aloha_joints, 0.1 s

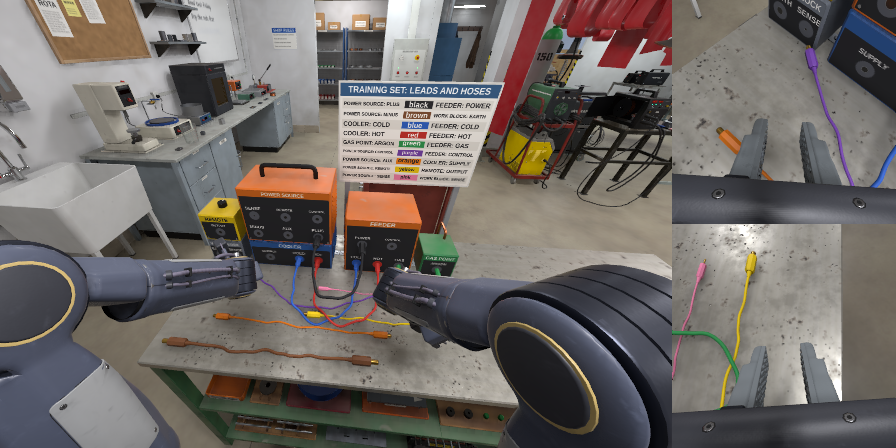R joints -60 33 -41 116 -46 65 130, 396 -225 156, 13 -69 -71, -99 -17 -2, 28. L joints -17 15 -19 120 -88 36 105, 493 329 156, 56 42 -72, 62 -79 2, 28. Torso joints 511. Base. Camera 59 9 690, 80 8 -59, 10 -100 0
[-0.305, 0.263, -0.330, 2.092, -1.536, 0.628, 1.834, 0.25, -1.050, 0.580, -0.724, 2.019, -0.803, 1.135, 2.265, 0.25, 0.511, 0.000, 0.000, 0.000]

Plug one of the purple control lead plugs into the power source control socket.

[-0.220, 0.293, -0.378, 2.019, -1.534, 0.566, 1.787, 0.25, -1.065, 0.661, -0.686, 1.935, -0.675, 1.243, 2.310, 0.25, 0.511, 0.000, 0.000, 0.000]
